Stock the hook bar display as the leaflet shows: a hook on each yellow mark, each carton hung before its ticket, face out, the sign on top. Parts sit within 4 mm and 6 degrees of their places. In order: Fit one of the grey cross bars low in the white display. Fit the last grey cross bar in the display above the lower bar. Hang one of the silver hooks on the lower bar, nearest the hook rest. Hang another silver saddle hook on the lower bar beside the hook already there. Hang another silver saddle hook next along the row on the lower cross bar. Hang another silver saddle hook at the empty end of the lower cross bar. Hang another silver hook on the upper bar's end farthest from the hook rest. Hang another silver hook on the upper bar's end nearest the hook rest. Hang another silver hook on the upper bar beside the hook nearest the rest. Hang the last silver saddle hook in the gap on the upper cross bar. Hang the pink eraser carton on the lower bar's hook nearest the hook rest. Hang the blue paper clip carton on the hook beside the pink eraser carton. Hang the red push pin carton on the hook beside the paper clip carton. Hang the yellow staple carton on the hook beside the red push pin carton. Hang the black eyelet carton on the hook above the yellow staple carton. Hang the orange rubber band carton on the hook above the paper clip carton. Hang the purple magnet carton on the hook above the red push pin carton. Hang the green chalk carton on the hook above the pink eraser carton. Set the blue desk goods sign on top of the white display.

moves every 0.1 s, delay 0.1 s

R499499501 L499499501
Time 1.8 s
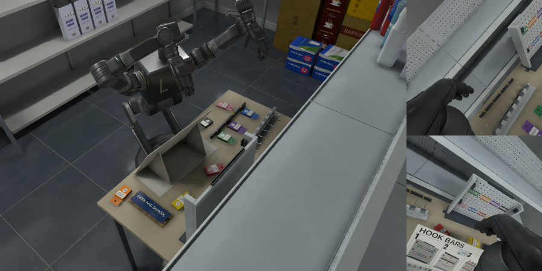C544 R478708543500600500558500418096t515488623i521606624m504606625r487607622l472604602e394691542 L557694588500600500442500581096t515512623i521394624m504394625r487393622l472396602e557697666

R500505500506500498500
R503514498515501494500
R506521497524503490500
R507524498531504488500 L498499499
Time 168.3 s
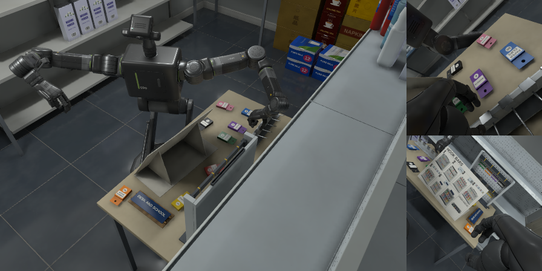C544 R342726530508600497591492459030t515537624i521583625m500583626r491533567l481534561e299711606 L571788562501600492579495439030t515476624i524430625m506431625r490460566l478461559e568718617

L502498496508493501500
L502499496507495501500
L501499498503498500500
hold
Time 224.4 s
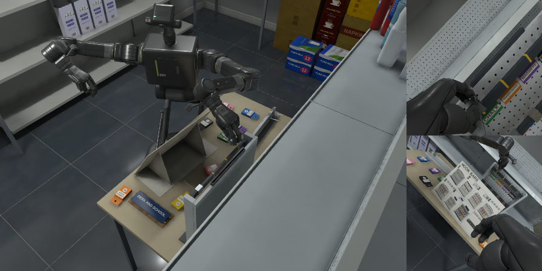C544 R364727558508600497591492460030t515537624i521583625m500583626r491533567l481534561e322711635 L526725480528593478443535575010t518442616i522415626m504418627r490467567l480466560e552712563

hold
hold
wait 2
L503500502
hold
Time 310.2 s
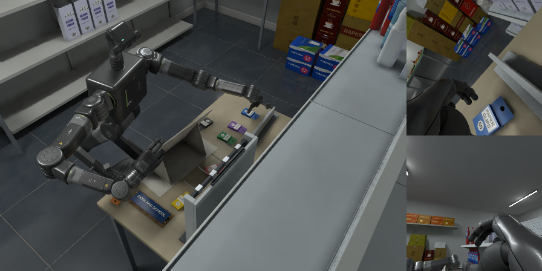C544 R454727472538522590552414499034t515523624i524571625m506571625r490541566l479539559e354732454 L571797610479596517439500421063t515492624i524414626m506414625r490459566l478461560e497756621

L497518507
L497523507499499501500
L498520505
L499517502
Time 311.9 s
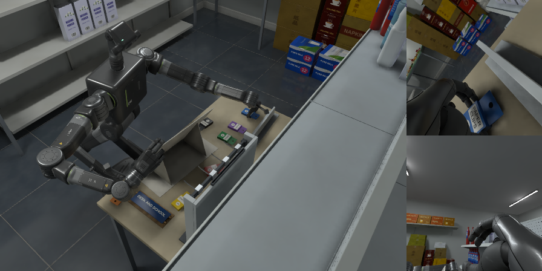C544 R454727472538522590552414499034t515523624i524571625m506571625r490541566l479539559e354732454 L571809612478596517439500421051t515486624i523418625m506423625r490459566l478461560e496761622

Li501505500
Li500505500m500499500
hold
Li500505500
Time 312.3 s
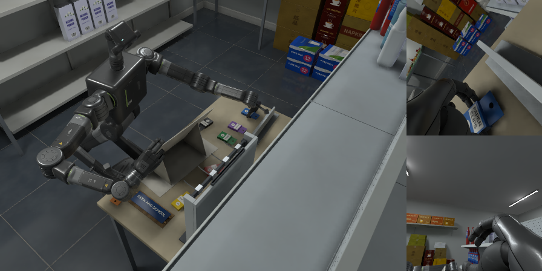C544 R454727472538522590552414499034t515523624i524571625m506571625r490541566l479539559e354732454 L570809612478596517439500420051t515487625i524420625m507422625r490459566l478461560e496761622

Li500505500
Li500505500
Li500505500
Li500505500
Li500505500
Li500506500
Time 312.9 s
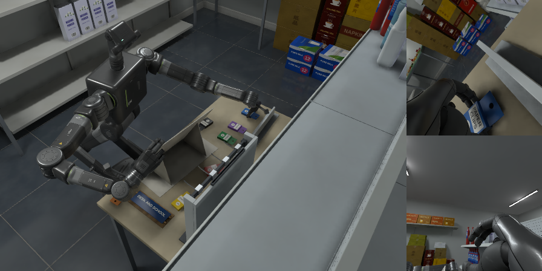C544 R454727472538522590552414499034t515523624i524571625m506571625r490541566l479539559e354732454 L571808612478596517439500421049t515487625i523423626m506422626r490459566l478461560e496761622

Lt500499500i500501500m500501500
Lt500494499i500503499m500503499r500500499l501500499
Lt501490499i500505499m500505499r500500497l501499498
Lt501488499i500507499m500505499l501500497
Lm500505499r500500497l501500497
Lt500489499i500509499m500506499r500500497l501500497
Lr500500497
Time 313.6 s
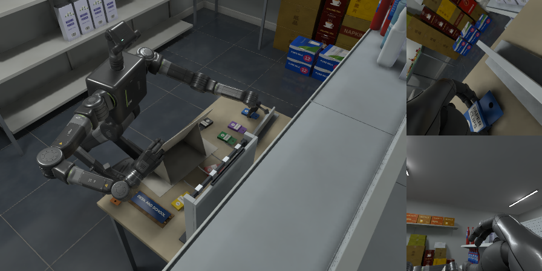C544 R454727472538522590552414499034t515523624i524571625m506571625r490541566l479539559e354732454 L570809612478596517439500421045t515484624i523424625m506424625r490460563l479461556e496761622

Li500508499r500500497l500500498
Lr500500497l500500498
hold
Lr500499497l500499498
hold
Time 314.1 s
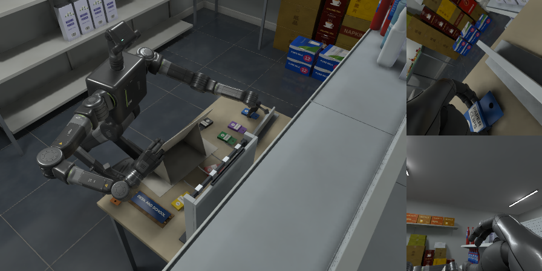C544 R454727472538522590552414499034t515523624i524571625m506571625r490541566l479539559e354732454 L570809612478596517439500420045t515484624i524424625m507424625r490460558l479460553e496761622

hold
R507500508499504503500 L499491499499501499500
R514501515498508506500 L499481498498501498500r499499499l500499499
R519500520497510507500 L500478495496500493500
R521498521496511507500 L500483491493500488500e497511518
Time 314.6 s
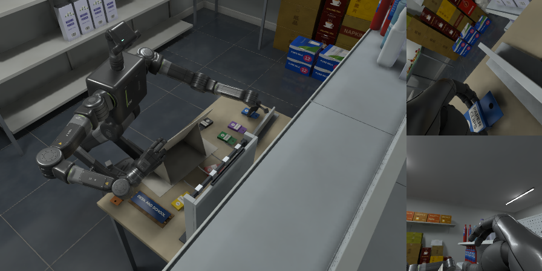C544 R457728474541524588555416497034t515523624i524571625m506571625r490541566l479539559e353732455 L571806611480597516439500421045t515485624i524425625m507425625r490459557l479459552e496761623

R523496520495512507500 L499487486491501484500t502488499r500499499
R525494520494512506500 L500487485490502482500
R527492520494511506500 L498487485489503482500
R530489521493512505500 L497487485489503483500
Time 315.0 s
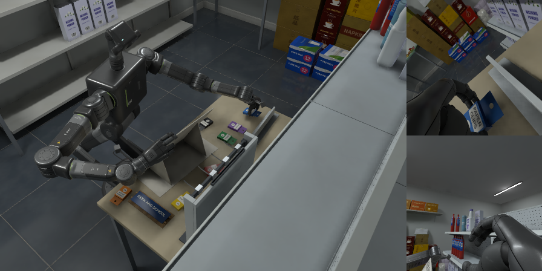C544 R466727481551534579562422493034t515523624i524571625m506571625r490541566l479539559e352731455 L571800606499600505438504422045t515485625i524425625m507425625r490458556l478459551e494767631

R533485522493512504500 L495487486488503483500
R534482523493513503500 L494487485488503483500
R534479523495514501500e526485495 L492487486488503483500e494512508
R533476524496514499500e528481496 L491486485488504484500e488516515
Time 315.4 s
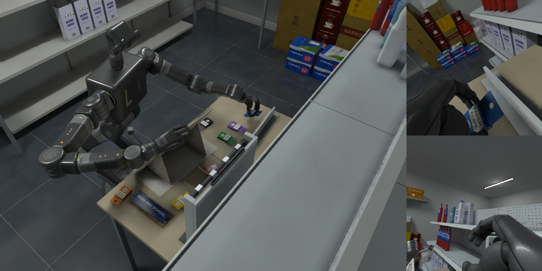C544 R480723489560544566565425490034t515523624i524571625m506571625r490541566l479539559e359729453 L571795599523597489436507423045t515485625i524425625m507425625r490457556l478459551e489776637

R530475524498513497500 L488486485488505484500
R527476524499513495500 L486486486488505484500
R522479522501512494500 L485484486487505485500
R516481520503511492500e527503499 L483484485487505485500
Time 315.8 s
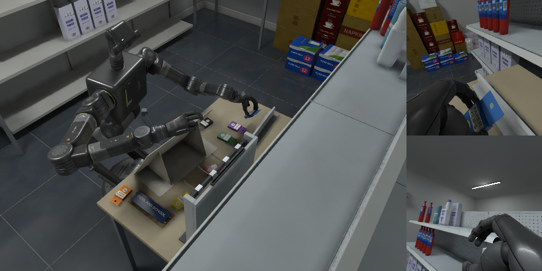C544 R493714497573544553560423481034t515523624i524571625m506571625r490541566l479539559e371723451 L567789592542586472433509426045t515485625i524425625m507425625r490457556l478459551e484782643

R511482519504510491500e526506500 L481483484486505485500
R508482520505510490500e526507500 L479482484486505486500
R506486520507509490500 L478481484486506487500
R503487520508509489500 L476479483485506487500
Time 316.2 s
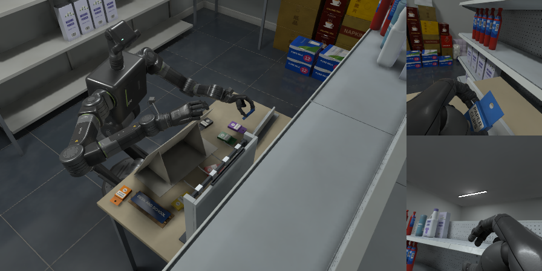C544 R499707504584533543548418470034t515523624i524571625m506571625r490541566l479539559e381725451 L561782585556569454430509429045t515485625i524425625m507425625r490457556l478459551e478788647

R501488520508508488500 L473477482485506487500e485513506
R498489520508508488500 L471475481484506487500
R497491518508507489500 L471474480484506488500
R496493515508506491500 L470471479483507489500
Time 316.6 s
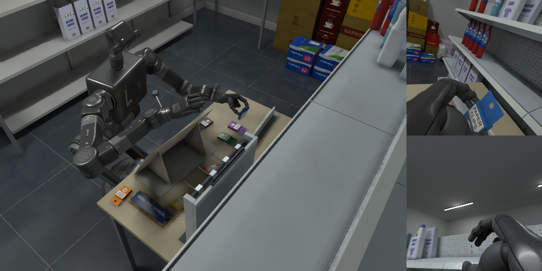C544 R500702512592515536531416456034t515523624i524571625m506571625r490541566l479539559e393730452 L551772577562548438426508433045t515485625i524425625m507425625r490457556l478459551e472794649

R497496509505504495500 L469469479484507490500e488510493
L468467478483507490500e490509491
L469465477483507490500
L470463476483507490500
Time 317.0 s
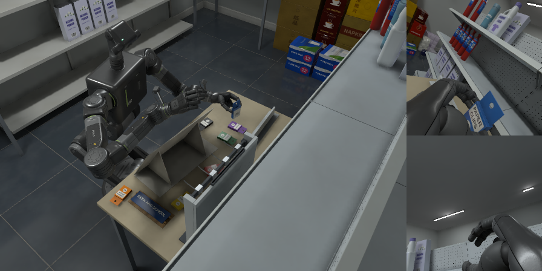C544 R499700515595505531521417448034t515523624i524571625m506571625r490541566l479539559e400732454 L539760568561523424421504439045t515485625i524425625m507425625r490457556l478459551e466798646

L471460475483507490500
L472459474483507491500e496504473
L474457473482507491500e505497476
L475456473482507491500e511492477
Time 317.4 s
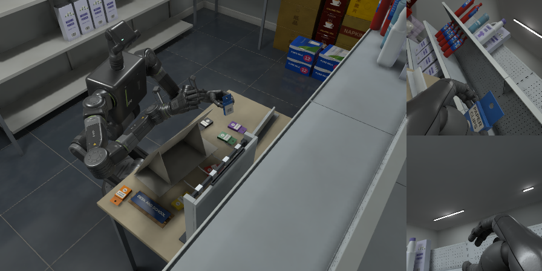C544 R499700515595505531521417449034t515523624i524571625m506571625r490541566l479539559e400732454 L527744557554497416416501446045t515485625i524425625m507425625r490457556l478459551e463801637

L478455473482506491500e509492471
L480456472482506491500e503494464
L482454471482506491500e500493458
L484454471482506491500e500490457
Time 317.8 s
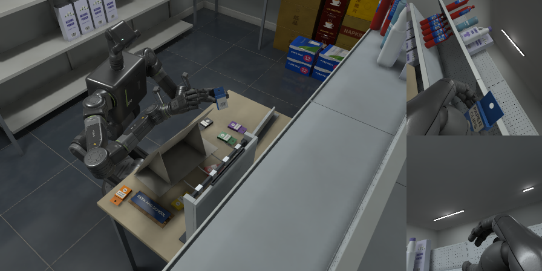C544 R499700515595505531521417449034t515523624i524571625m506571625r490541566l479539559e400732454 L518725546545470416412499453045t515485625i524425625m507425625r490457556l478459551e466798625

L486453471482505492500e507483461
L488454472483505492500e519474469
L491459476485504493500e526469480
L494468481488503494500e525470487
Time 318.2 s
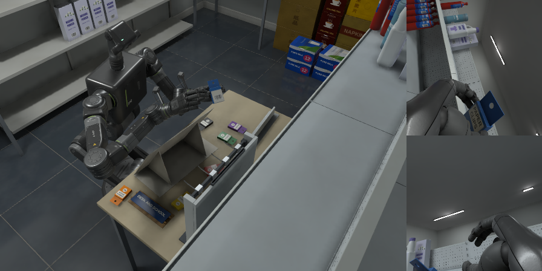C544 R499700515595505531521417448034t515523624i524571625m506571625r490541566l479539559e400732454 L512706534534446423408499460045t515485625i524425625m507425625r490457556l478459551e469791610

L497480489492502496500e516480493
hold
hold
hold
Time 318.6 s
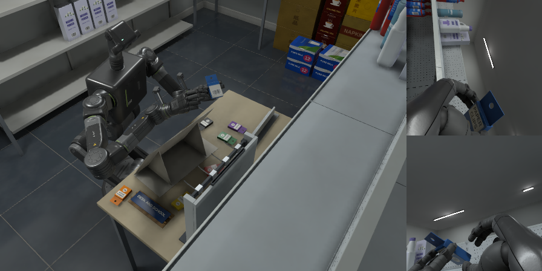C544 R499700515595505531522417448034t515523624i524571625m506571625r490541566l479539559e400732454 L510697528529435430407499463045t515485625i524425625m507425625r490457556l478459551e476783606

L499499502
hold
R504499503 Lt500488498i499507499r500499500l500499500
R513500505e513499504
R519500506e518499506
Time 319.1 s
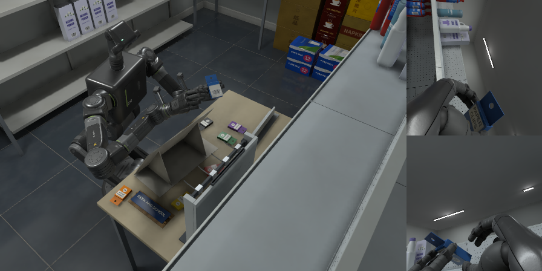C544 R500700515595505531521417449034t515523624i524571625m506571625r490541566l479539559e400732454 L510697528529435429407499463045t515485625i524425625m507425625r490457556l478458551e476783606

R519500507500501499500e518500506
R516499506
R514500506
R511500505
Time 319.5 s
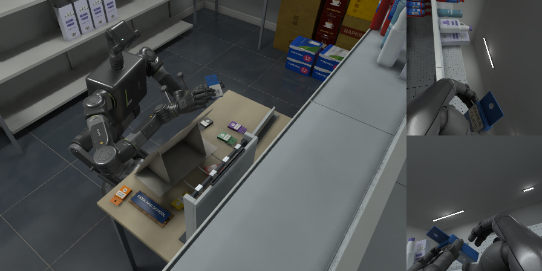C544 R508700517595504531520417448034t515523624i524571625m506571625r490541566l479539559e407732456 L510697528529435429407499463045t515485624i524425625m507425625r490457556l478458551e476783606

hold
hold
hold
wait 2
R500499502t500506500i500495500m500495500
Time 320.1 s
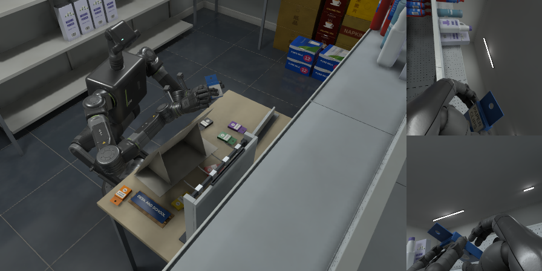C544 R510700518595504530520417448034t515523624i524571625m506571625r490541566l479539559e410733457 L510698528529435429407499463045t515485624i524425625m507425625r490457556l478458551e476783606

hold
Ri500495500m500495500
Rt500505500i500494500m500495500
Rt500504500i500495500m500495500
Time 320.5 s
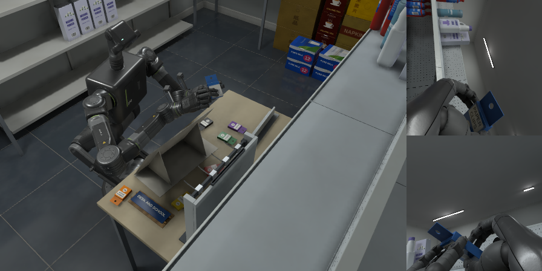C544 R510700518595504530520417448023t515528624i524566625m506566625r490541566l479539559e410733458 L510698528529435429407499463045t515485624i524425625m507425625r490457556l478458551e476783606

Rt500504500i500494500m500495500
Rt500505500i500494500m500494500
Rt501500500i500494500m500495500
Rt500502499i500498499m500499499 Lt502488498
